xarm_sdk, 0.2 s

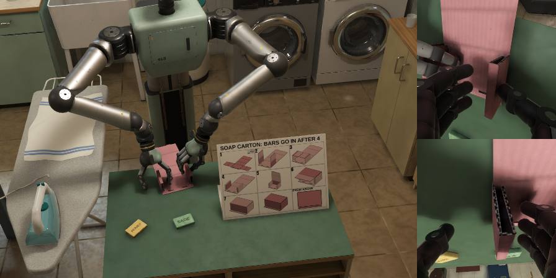R 456 -183 30, 50 6 -86, -5 100 4, 80, tips 0 -50 145, 23 49 147, 0 47 147, -23 47 147. L 439 -46 62, 1 -44 -90, -3 90 -44, 29, tips 0 22 144, 23 -25 147, 0 -25 146, -23 -25 147. Base. Camera 1971 -323 1561, -73 18 -66, 27 96 -4
right.set_servo_cartesian([456.4, -182.8, 30.1, 177.5, 30.4, -178.6])
right.set_gripper_position(537)
right.move_thumb(0.0, -50.1, 145.0)
right.move_index(23.0, 48.5, 146.7)
right.move_middle(0.0, 47.3, 147.1)
right.move_ring(-23.0, 47.4, 146.7)
left.set_servo_cartesian([439.5, -45.8, 62.1, -154.1, -0.4, -178.3])
left.set_gripper_position(198)
left.move_thumb(0.0, 22.4, 144.0)
left.move_index(23.0, -24.7, 146.6)
left.move_middle(0.0, -24.7, 146.5)
left.move_ring(-23.0, -25.1, 146.7)
base.move(0.0, 0.0, 0.0)

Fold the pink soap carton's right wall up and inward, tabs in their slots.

right.set_servo_cartesian([455.6, -186.7, 40.0, 180.0, 30.5, -177.3])
right.set_gripper_position(539)
right.move_thumb(0.0, -50.5, 145.1)
right.move_index(23.0, 49.8, 147.8)
right.move_middle(0.0, 47.7, 147.1)
right.move_ring(-23.0, 47.7, 146.7)
left.set_servo_cartesian([440.0, -31.5, 81.4, -152.6, -0.4, -178.3])
left.set_gripper_position(171)
left.move_thumb(0.0, 19.2, 142.8)
left.move_index(23.0, -24.5, 146.7)
left.move_middle(0.0, -24.6, 146.4)
left.move_ring(-23.0, -24.7, 146.7)
base.move(0.0, -0.1, 0.0)
